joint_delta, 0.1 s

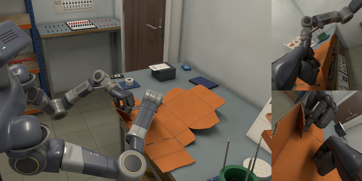R joints 17 76 -65 68 83 -66 -40, 592 32 14, 23 6 -97, 16 98 10, 0, tips 21 44 80, 19 38 120, 6 43 74, -10 40 66, -22 39 60. L joints 44 47 -48 95 91 -73 -39, 503 78 47, 15 -53 -84, -34 77 -54, 0, tips 21 -44 80, 17 -49 125, 7 -43 74, -10 -40 66, -22 -38 60. Torso joints 373. Base. Camera 117 -898 727, 36 81 -47, 91 -40 0

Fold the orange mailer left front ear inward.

R502491495497496503495500t500500500i498505503m500500501r500500500l500500500 L530498540501512505489500t500500500i500501500m500500500r500500500l500500500 B500500500
